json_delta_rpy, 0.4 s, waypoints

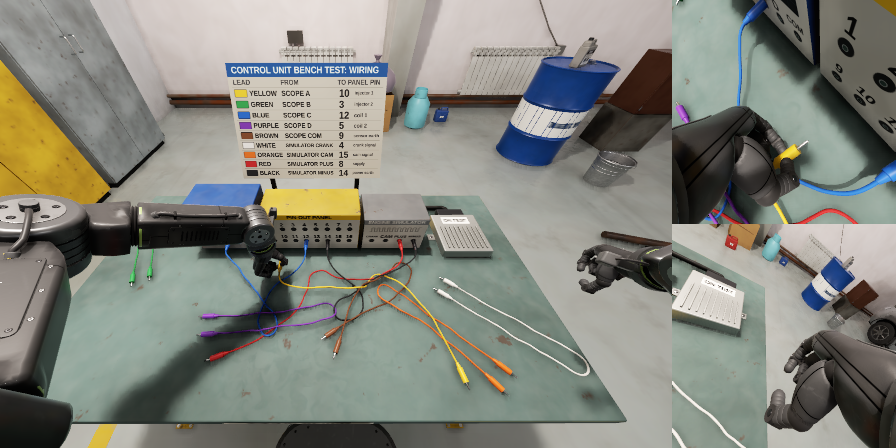R 383 -489 187, 2 5 -100, 87 -50 0, 13, tips 14 21 90, 14 58 92, 6 36 62, -8 34 55, -18 33 50. L 507 151 37, 7 -57 -82, 1 -82 58, 0, tips 15 -29 89, 16 -47 91, 5 -37 53, -9 -35 47, -18 -35 42. Base. Head 0 46. Camera 134 -1 602, 69 0 -72, 0 -100 0

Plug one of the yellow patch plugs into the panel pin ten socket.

{"right": {"position": {"x": -0.1, "y": -0.1, "z": -0.1}, "thumb": {"thumb_x": 0.1, "thumb_y": -0.1, "thumb_z": 0.0}, "index": {"index_x": 0.0, "index_y": 0.4, "index_z": -0.2}, "middle": {"middle_x": 0.0, "middle_y": -0.2, "middle_z": -0.7}, "ring": {"ring_x": -0.1, "ring_y": 0.1, "ring_z": -0.8}, "little": {"little_x": 0.3, "little_y": 0.1, "little_z": -0.7}}, "left": {"position": {"x": 2.0, "y": -0.4, "z": -0.2}, "rotation": {"roll": 0.1, "pitch": -0.3, "yaw": -0.1}, "thumb": {"thumb_x": 2.8, "thumb_y": -20.1, "thumb_z": -13.3}, "index": {"index_x": 5.4, "index_y": 20.0, "index_z": -15.6}, "middle": {"middle_x": 0.0, "middle_y": -0.1, "middle_z": 0.0}, "ring": {"ring_x": -0.2, "ring_y": -0.2, "ring_z": -0.2}, "little": {"little_x": 0.4, "little_y": 0.0, "little_z": -0.1}}}
